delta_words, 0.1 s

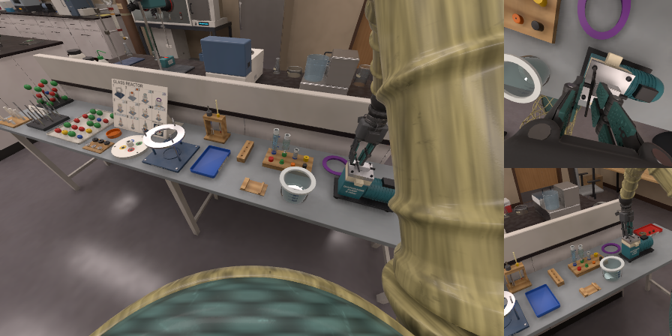R 410 480 523, -4 99 -11, 95 0 -30, 24. Base. Head 0 46. Camera 691, 0 72 70, 100 0 0

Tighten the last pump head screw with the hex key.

R up 2 tipaway 0 B500500500
